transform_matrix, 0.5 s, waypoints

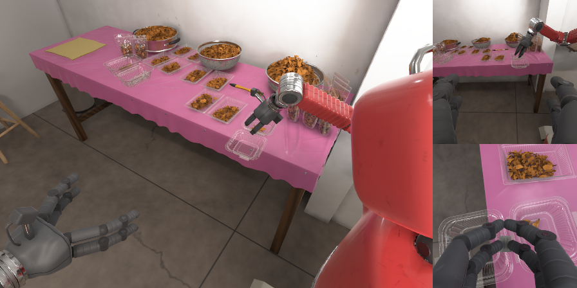R 482 -460 821, 48 -10 -87, -13 -99 4, 0, tips 18 -7 146, 18 6 146, -18 11 147, -18 -11 148. L 533 116 1008, 9 -96 -27, -99 -6 -11, 126, tips 18 74 147, 18 -74 147, -18 -74 147, -18 74 147. Camera 209 220 1414, 39 -61 -69, -84 -54 0
right matrix: 0.867 -0.129 0.482 0.482 -0.093 -0.991 -0.098 -0.460 0.490 0.040 -0.871 0.821; gripper: 0.000; thumb: 0.018 -0.007 0.146; index: 0.018 0.006 0.146; middle: -0.018 0.011 0.147; ring: -0.018 -0.011 0.148
left matrix: -0.085 -0.993 0.086 0.533 -0.281 -0.059 -0.958 0.116 0.956 -0.106 -0.273 1.008; gripper: 0.126; thumb: 0.018 0.074 0.147; index: 0.018 -0.074 0.147; middle: -0.018 -0.074 0.147; ring: -0.018 0.074 0.147

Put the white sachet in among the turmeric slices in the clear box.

right matrix: 0.875 0.285 0.392 0.486 0.271 -0.958 0.091 -0.485 0.402 0.027 -0.915 0.820; thumb: 0.018 -0.005 0.145; index: 0.018 0.003 0.144; middle: -0.018 0.004 0.145; ring: -0.018 -0.003 0.145
left matrix: -0.085 -0.993 0.087 0.533 -0.281 -0.060 -0.958 0.116 0.956 -0.106 -0.274 1.008
